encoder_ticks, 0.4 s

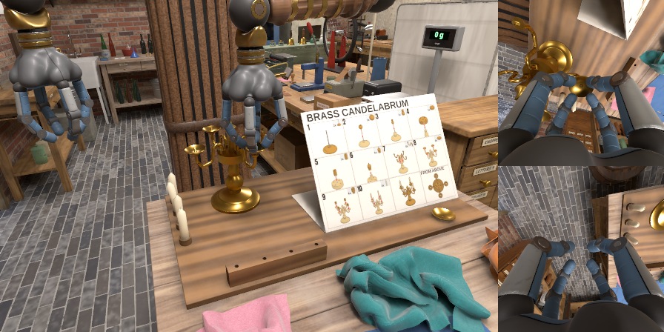R joints 81 99 -113 127 83 -66 10, 487 -435 284, 0 0 -100, 81 58 0, 40, tips 0 -30 179, 30 0 179, 0 30 179, -30 0 179. L joints 24 73 -97 102 71 -87 -36, 608 -20 232, 0 0 -100, 43 90 0, 34, tips 0 27 178, 28 1 178, 0 -27 178, -28 1 178. Torso joints 561. Base. Camera 1278 -249 515, -86 27 -44, 32 95 -4
2966,3171,761,3490,2991,1294,2162,40,0,-30,179,30,0,179,0,30,179,-30,0,179,2325,2873,948,3207,2859,1057,1633,34,0,27,178,28,1,178,0,-27,178,-28,1,178,561,0,0,2048

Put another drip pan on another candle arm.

2966,3171,761,3490,2991,1294,2162,40,0,-30,179,30,0,179,0,30,179,-30,0,179,2326,2867,943,3204,2851,1061,1632,19,0,21,175,16,0,173,0,-14,172,-16,0,172,561,0,0,2048
